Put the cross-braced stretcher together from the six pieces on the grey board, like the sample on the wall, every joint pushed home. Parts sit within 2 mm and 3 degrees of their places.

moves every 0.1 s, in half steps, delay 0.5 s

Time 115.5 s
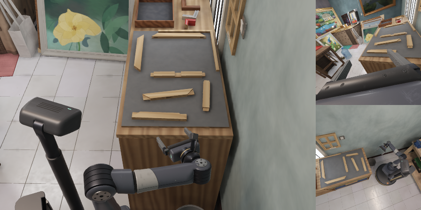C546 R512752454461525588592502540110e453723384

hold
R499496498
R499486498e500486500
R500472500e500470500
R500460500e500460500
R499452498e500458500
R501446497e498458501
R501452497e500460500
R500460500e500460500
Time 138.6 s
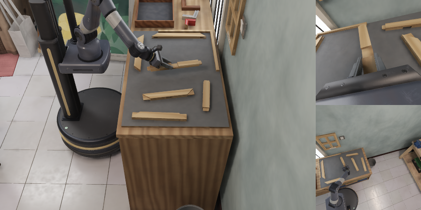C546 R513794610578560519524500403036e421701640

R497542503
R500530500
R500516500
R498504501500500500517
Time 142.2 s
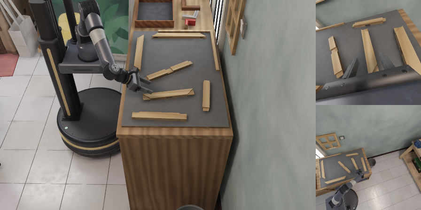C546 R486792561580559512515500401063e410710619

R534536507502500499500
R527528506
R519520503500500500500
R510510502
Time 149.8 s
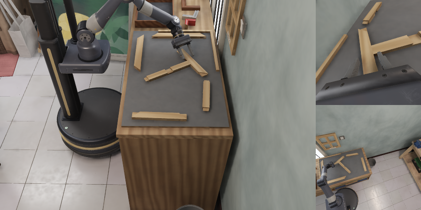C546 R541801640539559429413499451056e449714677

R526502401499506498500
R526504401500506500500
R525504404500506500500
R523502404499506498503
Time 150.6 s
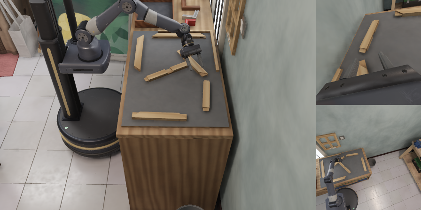C546 R553796596531560426408499461060e458727657

R503500483
hold
hold
hold
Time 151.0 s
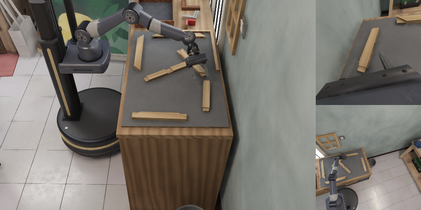C546 R557797581528560425407499464063e462737649

hold
hold
hold
R498498501
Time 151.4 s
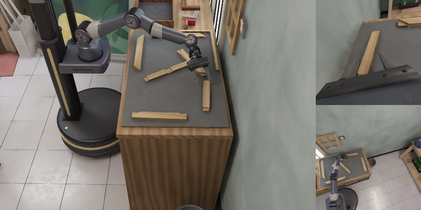C546 R558797578528560425406500465063e463739648

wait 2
R503508488
R508516473
R510522467
R508520473498500501500
R506520480
R504518485
R502516490
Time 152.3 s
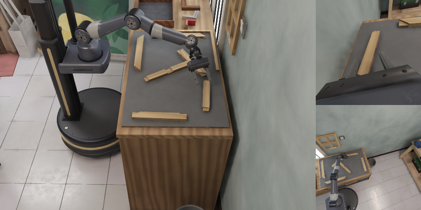C546 R559799575528560425406499465063e464742646

R500512496
R491506500500502500500
R484500503500504500500
R479498503499504498500
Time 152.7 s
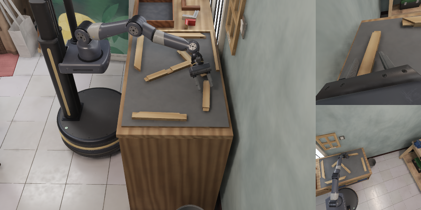C546 R560804570528560425406499465063e466750643

R475500502500504500497
R470500502500506500500
R469500503500506500500
R468500501497506499500
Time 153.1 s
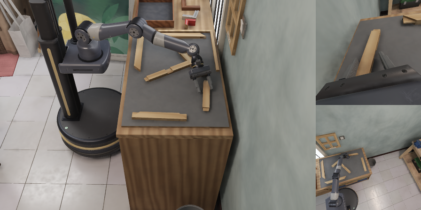C546 R559806570527559424406499466064e466750643

R464500498497508499494
R465500496497508499500
R472500495497506499500
R484500498
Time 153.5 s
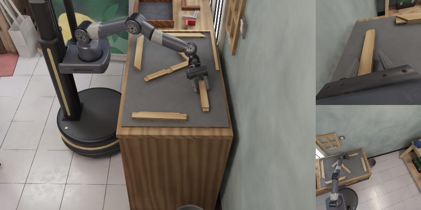C546 R553806570524559423405499470061e464744644

R494498501
hold
R498498501
hold
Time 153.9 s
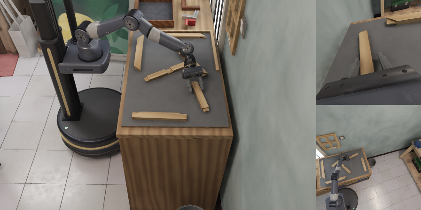C546 R546806569520557420403499475055e462739644

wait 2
R507506506498498501504
R513512510498496501468
R510508507
R501502502
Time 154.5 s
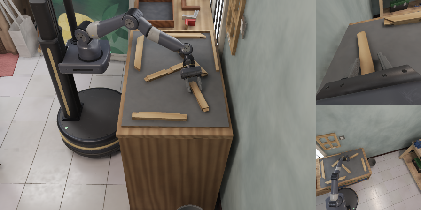C546 R546806569520557420403499475055e461738644

hold
hold
hold
hold
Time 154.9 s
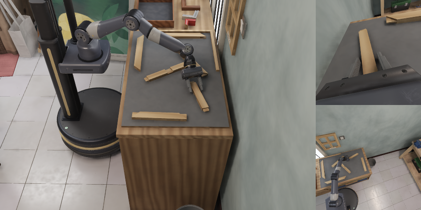C546 R548808571521556420404498473044e463740645

hold
R496468502
R493440505499500503500
R481436521498496505500
R466454537498494505500
R459468546499494503500
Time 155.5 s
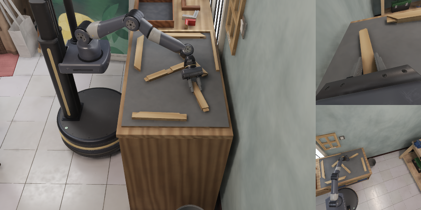C546 R548808571521556420404498473036e463740645

R456480550500494500500
R454488553499492503500
R451492557499492503500
R448494560501492502500
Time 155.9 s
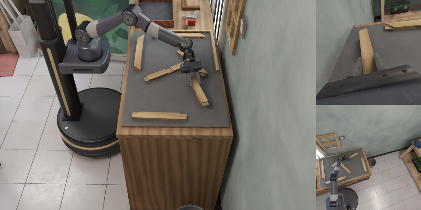C546 R544797575522556420405495471036e458730648

R445498564499492503500
R442500567499492503500
R437500571498490505500
R435500575498490505500
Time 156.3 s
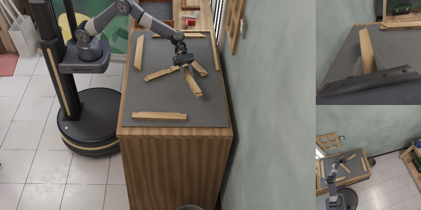C546 R535794587526556421407494465036e449717654

R434502577498490505500
R436508572499490503500
R444518562500492500500
R465532540500494500500
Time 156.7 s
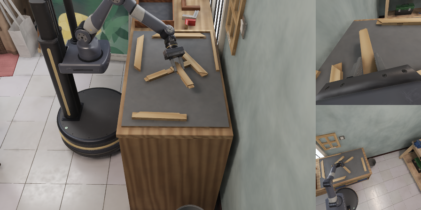C546 R522794602530556423409491458036e440707662

R485540520
R495526504
R498508501
R497500499
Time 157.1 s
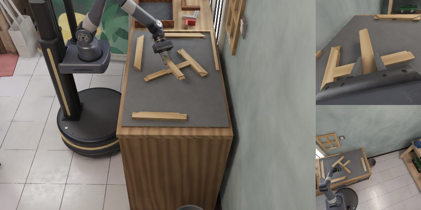C546 R509796618535556425413489452036e431700668

hold
hold
hold
hold
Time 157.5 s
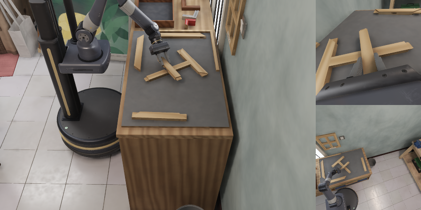C546 R507801621536556425414489451036e434701669

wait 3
R501506497
R502514499501500502500
R503510501
R505502502502500499500
R503504501508500492500
R500506500516500486500
R497506499514500492500
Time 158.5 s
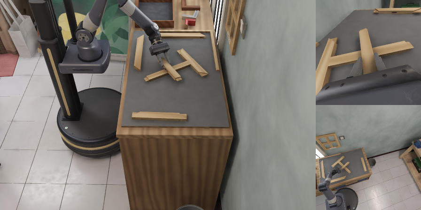C546 R507803620535556425414488451036e435702669

R497504499508500499500
R496502502
R495500504
R496500506
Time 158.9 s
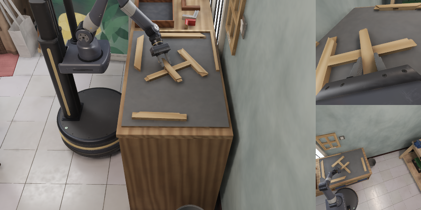C546 R508805621538559429413496450036e434702668

R496500506
R495504504495502498500
R496508502489500494500
R498506501
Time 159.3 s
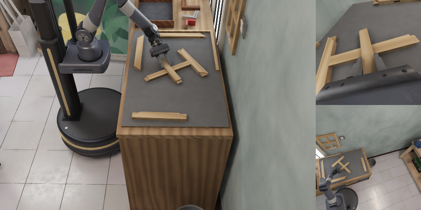C546 R508805621538561431413498450036e434702668

hold
R498498501
hold
hold
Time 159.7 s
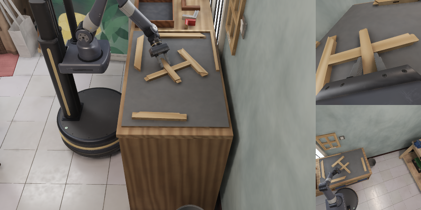C546 R507806622540557428413498450036e435703669

hold
R498504501
R498510501
R499508498
R499502498500500500517
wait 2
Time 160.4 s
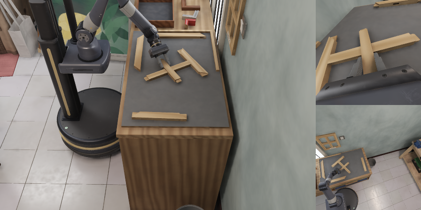C546 R507807622540557428413498450036e436703669

hold
hold
hold
R494470507
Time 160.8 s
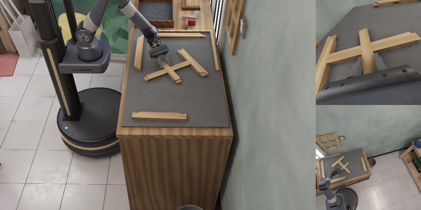C546 R507808622540556428413498450043e437704669

R488444516500502500500
R473438538502508499500
R458448558502512499500
R447462574500518500500
R442474582500522500503
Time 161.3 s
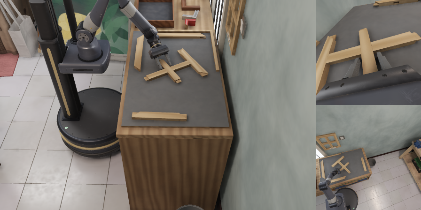C546 R507806623540556428413498450053e435702669

R441486585503522501500
R439492584503524501500
R437496585500524500500
R439498586500524500500
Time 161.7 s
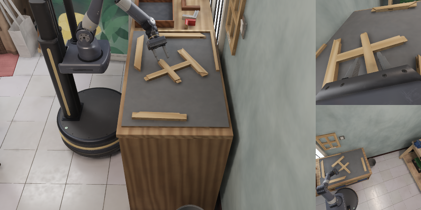C546 R500795632535557426410499456053e424696676

R439500586503526501500
R439500586503526501504
R443498580502522499500
R447498574500520500503
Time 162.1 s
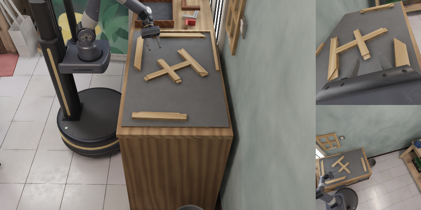C546 R487792652522557421404499472056e419695684

R456498559501518502500
R466500546503514501500
R482500523502508499500
R494500507500504500500
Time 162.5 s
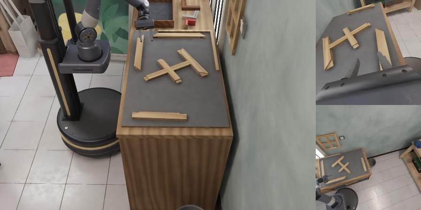C546 R474791671508558419400499490060e418696692

hold
hold
hold
hold
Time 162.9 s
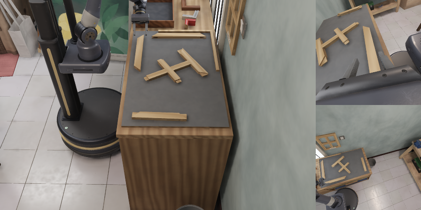C546 R466791683499558419400499501062e417696696

R501500497
hold
hold
hold
R499516478
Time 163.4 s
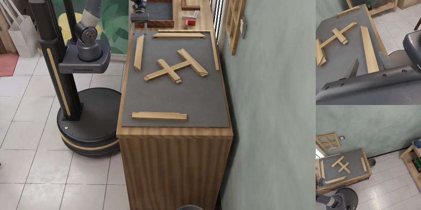C546 R466791684498558419400499502062e418697697

R499532459
R498542451
R498546451
R498542455
R499536463
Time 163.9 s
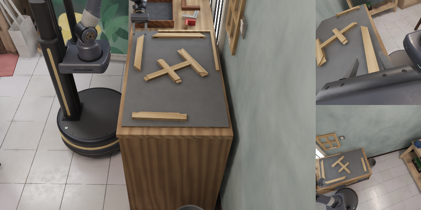C546 R466792683498558419400499502062e418697696

R499530472
R499522478
R499514487
hold
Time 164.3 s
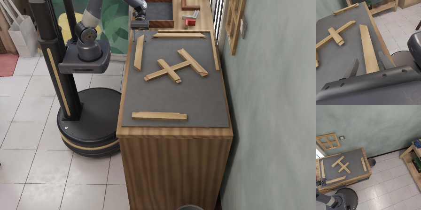C546 R466801673497558419400499502062e424699695

hold
R500498500500500500464
hold
R499500498
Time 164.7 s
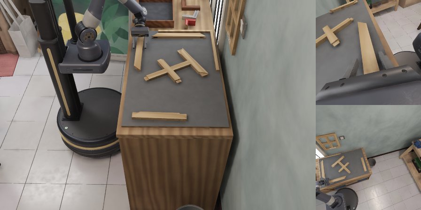C546 R465807667498558419400499502062e427701695

hold
hold
hold
hold
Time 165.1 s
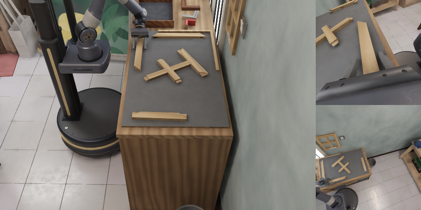C546 R466807667498558419400499502049e427701695

hold
R499470498
R498440496500496500500
R502428490500484500500
R511434486500472500500
R515454485500466500500
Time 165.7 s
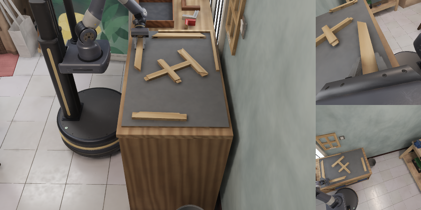C546 R466807667497558419400499502040e427701695

R514472483499462498500
R514480483499462498500
R515484485500462500500
R515486485500462500500
